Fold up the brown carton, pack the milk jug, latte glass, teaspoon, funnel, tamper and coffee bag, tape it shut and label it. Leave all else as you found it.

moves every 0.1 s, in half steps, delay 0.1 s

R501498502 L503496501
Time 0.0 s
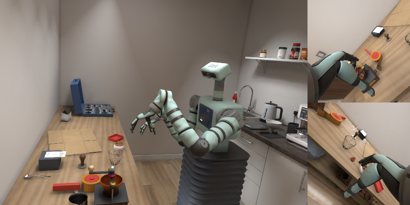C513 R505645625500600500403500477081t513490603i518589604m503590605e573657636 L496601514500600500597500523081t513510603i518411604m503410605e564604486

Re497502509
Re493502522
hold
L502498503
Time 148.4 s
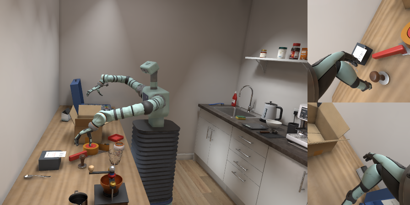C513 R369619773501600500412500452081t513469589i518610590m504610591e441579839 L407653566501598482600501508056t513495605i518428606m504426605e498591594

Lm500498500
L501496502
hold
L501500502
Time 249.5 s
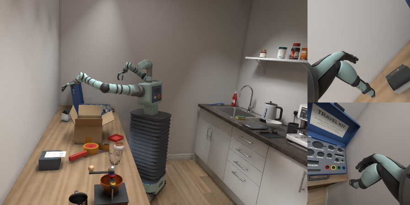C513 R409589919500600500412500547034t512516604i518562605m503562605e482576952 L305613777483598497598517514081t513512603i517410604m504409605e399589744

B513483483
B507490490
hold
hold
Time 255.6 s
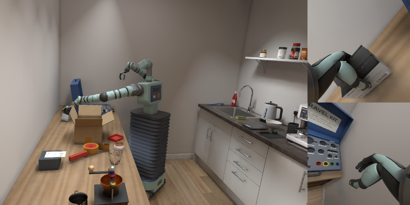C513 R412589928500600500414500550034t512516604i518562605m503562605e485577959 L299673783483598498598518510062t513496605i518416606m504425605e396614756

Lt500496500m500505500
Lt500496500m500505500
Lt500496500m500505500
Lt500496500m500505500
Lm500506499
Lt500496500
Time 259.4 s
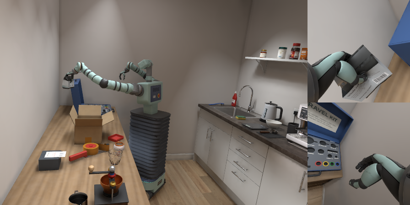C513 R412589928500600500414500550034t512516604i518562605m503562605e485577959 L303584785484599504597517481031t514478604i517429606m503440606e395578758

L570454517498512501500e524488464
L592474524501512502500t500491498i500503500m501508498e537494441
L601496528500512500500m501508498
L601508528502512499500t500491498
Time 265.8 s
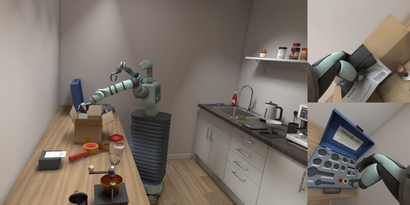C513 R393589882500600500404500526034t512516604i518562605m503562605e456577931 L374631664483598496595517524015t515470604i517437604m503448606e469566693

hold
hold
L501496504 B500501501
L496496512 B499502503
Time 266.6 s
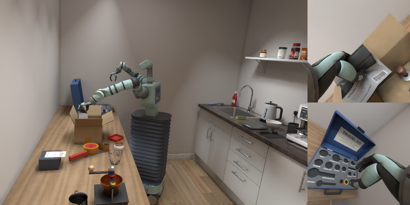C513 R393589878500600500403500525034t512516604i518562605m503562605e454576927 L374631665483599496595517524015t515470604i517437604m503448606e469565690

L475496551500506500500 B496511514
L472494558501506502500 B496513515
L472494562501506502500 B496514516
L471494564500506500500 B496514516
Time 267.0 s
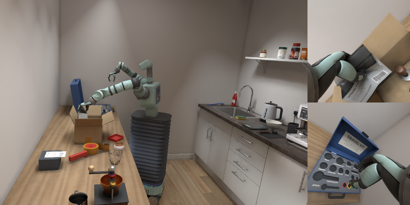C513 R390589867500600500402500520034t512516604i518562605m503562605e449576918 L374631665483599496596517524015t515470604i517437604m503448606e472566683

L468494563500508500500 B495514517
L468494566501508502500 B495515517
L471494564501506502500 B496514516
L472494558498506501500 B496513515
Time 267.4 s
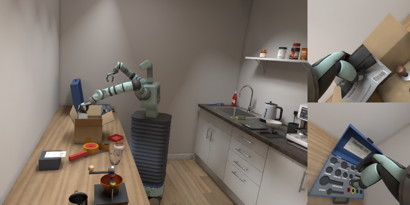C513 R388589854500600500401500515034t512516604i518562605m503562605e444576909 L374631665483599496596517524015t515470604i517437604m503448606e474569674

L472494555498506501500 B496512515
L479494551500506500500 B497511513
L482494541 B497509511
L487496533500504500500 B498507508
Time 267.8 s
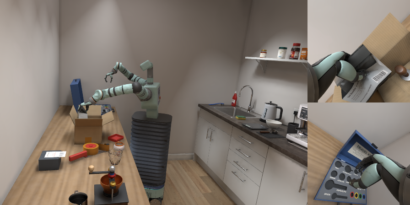C513 R387589843500600500401500511034t512516604i518562605m503562605e441577901 L374631664483598496596517524015t515470604i517437604m503448606e475572667

L491494526 B498505506
L495492518 B499503504
hold
hold
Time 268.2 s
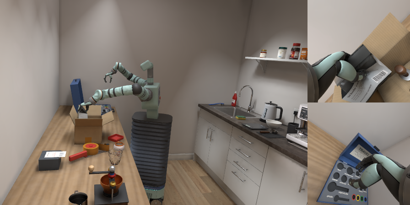C513 R386589839500600500400500509034t512516604i518562605m503562605e440577899 L374631664483598496595517524015t515470604i517437604m503448606e476573665

L502496503
hold
hold
hold
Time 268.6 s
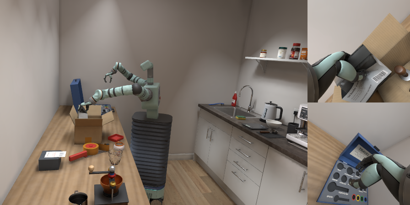C513 R386589839500600500400500509034t512516604i518562605m503562605e440576898 L374631665483598496595517524015t515470604i517437604m503448606e476573665

hold
hold
L502500503
L503532501
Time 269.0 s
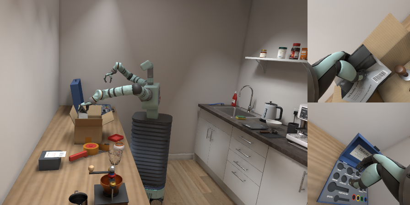C513 R386589839500600500400500509034t512516604i518562605m503562605e440576899 L374632665483598496595517524015t515470604i517437604m503448606e476574665

L503568498
L504582499
L504582502
L504582502
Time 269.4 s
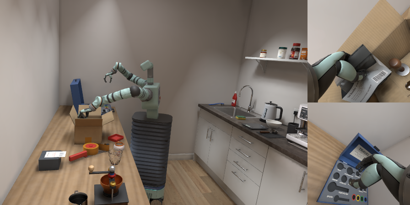C513 R386589839500600500400500509034t512516604i518562605m503562605e439577898 L374647664483599496595517524015t515470604i517437604m503448606e473578664

L504580502i501502500
L504568502
L503556501
L502542503i500502500
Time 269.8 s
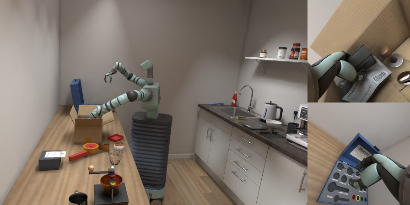C513 R386589839500600500400500509034t512516604i518562605m503562605e440576899 L375667664483599496595517524015t515470604i518437605m503448606e467589664

L502528503
L504512502
hold
hold
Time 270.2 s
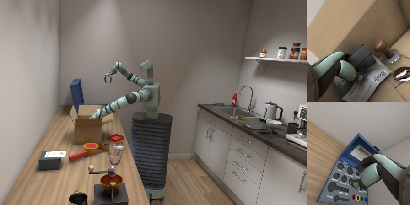C513 R386589839500600500400500509034t512516604i518562605m503562605e440576899 L375671664483598496595517524015t515470604i517437605m503449606e467592664

L501498502
hold
hold
Lt498501500i500498501m500499499
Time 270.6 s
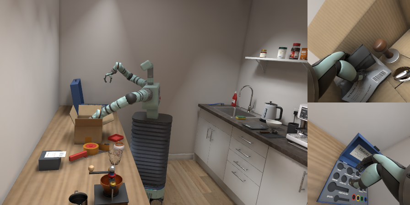C513 R386589839500600500400500509034t512516604i518562605m503562605e439577898 L375671664483598496595517524014t515470604i517437605m503449606e466592664

Lt497516502i500492501m500485500
Lt497525500i500490500m500482499
Lt498524500i500491500m501481499
Lt499519498m500488499
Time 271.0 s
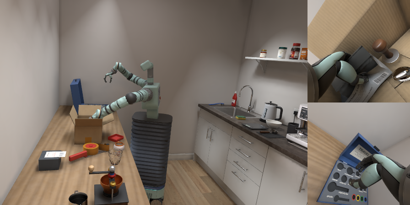C513 R386589839500600500400500509034t512516604i518562605m503562605e439576898 L375671664483598496595517524043t513487605i517429605m503434606e466592664

Lt500508499
Lt500501500m500498500
L503490501t500497501
L503466501
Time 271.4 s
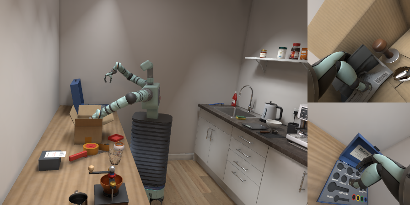C513 R386589839500600500400500509034t512516604i518562605m503562605e440576898 L375671664483598496595517524060t512498604i517425605m503425606e467592664

L502440503t500498500
L502420503
L503406501
L503396501
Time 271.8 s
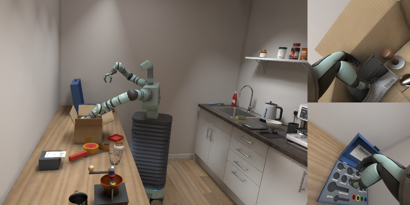C513 R386589839500600500400500509034t512516604i518562605m503562605e440576899 L374654664483598495595517524058t512496605i517425605m503425606e470582664

L502404503
L502442503
hold
hold
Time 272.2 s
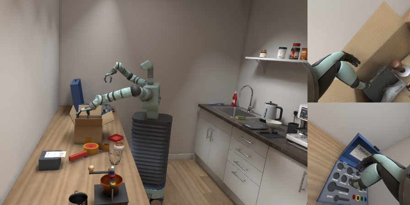C513 R386589839500600500400500509034t512516604i518562605m503562605e439577898 L375642664483598496595517524058t512496604i517425605m503425606e474577664

hold
hold
hold
L507454493501504497500t500504500i500497500m500497500
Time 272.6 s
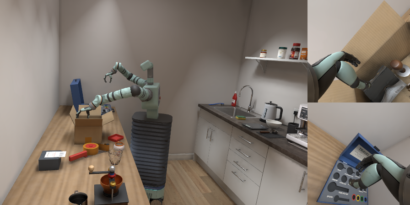C513 R386589839500600500400500509034t512516604i518562605m503562605e439576898 L374642664483598496595517524058t512496604i517425605m503425606e474577664

L513414484500508493500t500509500i500491500m500491500
L529416478500510493500t500514499i500488499m500486500
L548436474500512493500t500516496i500484496m500483497
L570458471502510492500t500513495i500488495m500487496
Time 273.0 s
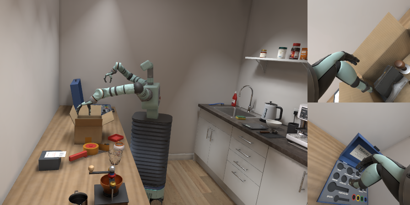C513 R386589839500600500400500509034t512516604i518562605m503562605e440576898 L379627660488599497597513518080t512507604i517414605m503414606e478571665

L586478470500510490500m500492496e561464511
L596488473499510491500e567470512
L601492477500510490500t502502499
L602492479500510490500
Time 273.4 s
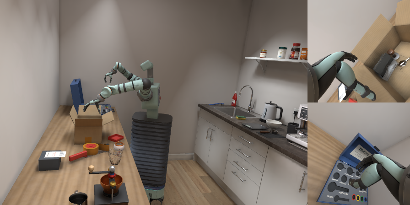C513 R386589839500600500400500509034t512516604i518562605m503562605e439576898 L401623653494600497599506510081t513517600i517405601m503403601e496561669

L600494480500510490500
L600494480500510490500t499500500
L601496482500510490500
L597504482500510490500
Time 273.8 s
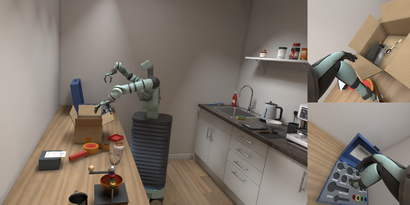C513 R386589839500600500400500509034t512516604i518562605m503562605e439577898 L420622649499600497600501503081t514517600i517404600m503403601e508559673

L589516485502510489500
L573538489502510489500
L556562490500510490500
L545578491500510490500
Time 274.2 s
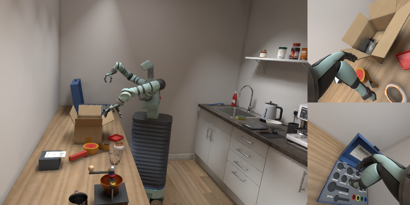C513 R386589839500600500400500509034t512516604i518562605m503562605e439577898 L438629646506600498600494495081t513517600i517404600m503403601e520562676

L539588493500508490500
L535592495499508491500
L535588495499510491500
L532578497500510493500
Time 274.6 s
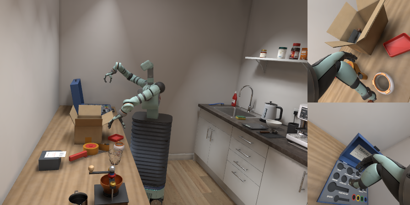C513 R386589839500600500400500509034t512516604i518562605m503562605e439577898 L448652644513599498598487487081t513517600i517404600m503403601e519569672

L528564498498508494500
L521546498499504496500
L514528500499502496500
L507510503
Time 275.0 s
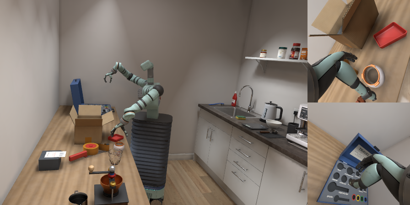C513 R386589839500600500400500509034t512516604i518562605m503562605e439577898 L452663643516599497597483483081t513517600i517404600m503403601e517573670

L504500502
hold
hold
hold
Le490490500
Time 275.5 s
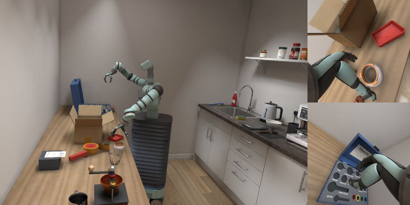C513 R386589839500600500400500509034t512516604i518562605m503562605e439577898 L452664644517598497597482483081t513517600i517404600m503403601e516573670

L501496502e477478499
Le472474498
L501496502e473476499
Le483486500
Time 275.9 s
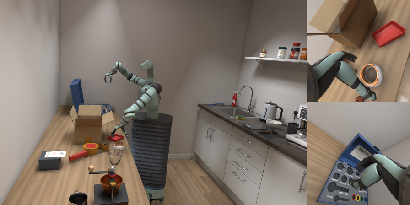C513 R386589839500600500400500509034t512516604i518562605m503562605e439577898 L452664643517598497597482483081t513517600i517404600m503403601e512569670

hold
hold
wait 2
L499496503 B500500501
L495496506500502500500 B500501503
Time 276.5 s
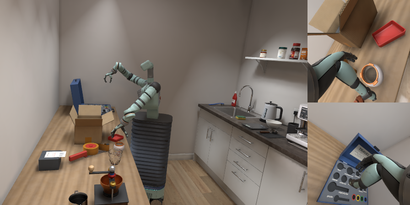C513 R386589839500600500400500509034t512516604i518562605m503562605e439577898 L452664643517598497597482483081t513517600i517404600m503403601e510567670

L492496510 B501501505
L491498511500504500500 B501502507
L486498512 B501503508
L483496514501504502500 B501503510
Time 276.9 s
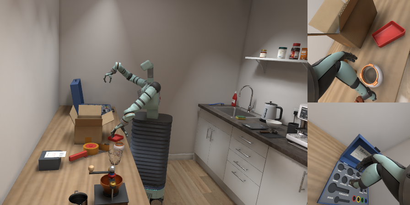C513 R385589837500600500400500507034t512516604i518562605m503562605e437577896 L452664644518598497597482482081t513517600i517404600m503403601e511567668

L481496518501506502500 B502503512
L478496520498506501500 B502504514
L474496523498506501500 B502504516
L473498524500506500500 B502504517
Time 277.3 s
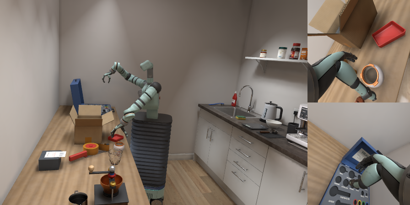C513 R383589830500600500400500503034t512516604i518562605m503562605e431577891 L452664644517598497597483482081t513517600i517404600m503403601e512567666

L472498526500506500500 B502505518
L469496529500508500500 B502505519
L466496528500508500500 B502505520
L465496531500508500500 B503506521
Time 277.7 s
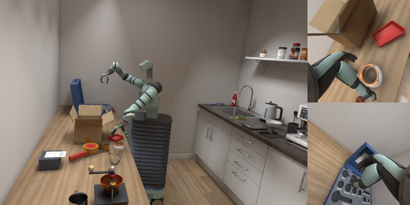C513 R380589822500600500400500498034t512516604i518562605m503562605e426577886 L452664644517598497597482483081t513517600i517404600m503403601e513567664

L464496532500510500500 B503506522
L461496532501510502500 B503506523
L460496534501510502500 B503507523
L463496535500510500500 B503507523
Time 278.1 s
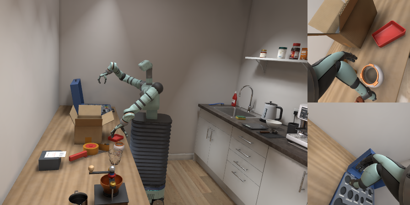C513 R376589809500600500400500491034t512516604i518562605m503562605e417577876 L452664644517598497597483482081t513517600i517404600m503403601e516567659

L462498533500508500500 B502506523
L460496534498508501500 B502506523
L463494535498510501500 B503506523
L462496533501510502500 B503506523
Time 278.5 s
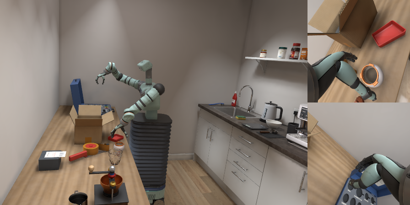C513 R375589797500600500401500484034t512516604i518562605m503562605e410577866 L452664644517598496597482483081t513517600i517404600m503403601e519568655

L461498532501508502500 B503506522
L465496531500508500500 B503506521
L467496530500508500500 B502506521
L469496529500508500500 B502505520
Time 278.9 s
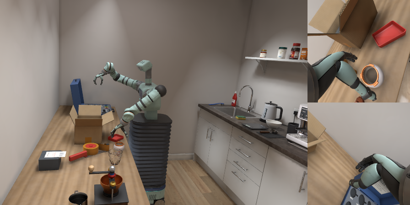C513 R373589786500600500403500478034t512516604i518562605m503562605e405577859 L452664644517598497597482482081t513517600i517404600m503403601e522570652

L470496528500508500500 B502505518
L472496526498508501500 B502505517
L474496523499506503500 B502504516
L476496521501504502500 B502504514
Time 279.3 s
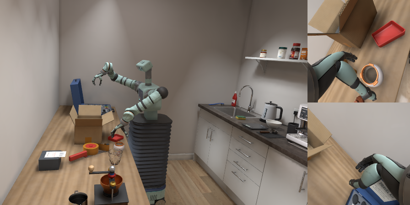C513 R373589776500600500404500472034t512516604i518562605m503562605e401576851 L452664644517598496597482482081t513517600i517404600m503403601e525573648

L479496519500504500500 B502504512
L484496516500506500500 B501503511
L486496515 B501502509
L489496512500502500500 B501502507
